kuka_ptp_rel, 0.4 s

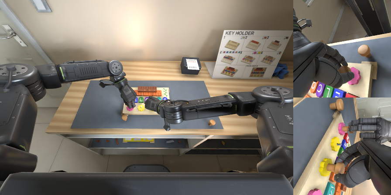R joints 72 39 -105 128 11 -58 26, 443 -32 63, 59 -17 -79, 27 96 0, 18, tips 9 23 104, 21 53 105, 5 54 105, -8 36 47, -18 35 43. L joints 85 34 -106 88 126 -71 -96, 444 96 66, -1 0 -100, 74 67 0, 15, tips 20 -26 103, 19 -53 104, 4 -54 104, -8 -36 47, -18 -35 42. Torso joints 729. Base. Head 0 54. Camera 128 1 569, 59 0 -81, 0 -100 0

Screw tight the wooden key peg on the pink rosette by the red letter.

R: PTP_REL {A1 0.37, A2 0.77, A3 -0.49, A4 -0.69, A5 0.24, A6 3.43, A7 -1.33}
R: GRIP(17.8)
R: SET_thumb({thumb_x -13.3, thumb_y -32.2, thumb_z 14.1})
R: SET_index({index_x 3.3, index_y 16.6, index_z 6.1})
R: SET_middle({middle_x 0.6, middle_y 15.9, middle_z 6.2})
L: PTP_REL {A1 0.23, A2 0.65, A3 -0.09, A4 0.77, A5 -0.35, A6 1.38, A7 2.10}
L: SET_thumb({thumb_x 10.9, thumb_y 30.0, thumb_z 14.0})
L: SET_index({index_x 1.7, index_y -12.7, index_z 4.0})
L: SET_middle({middle_x -0.5, middle_y -16.3, middle_z 6.9})
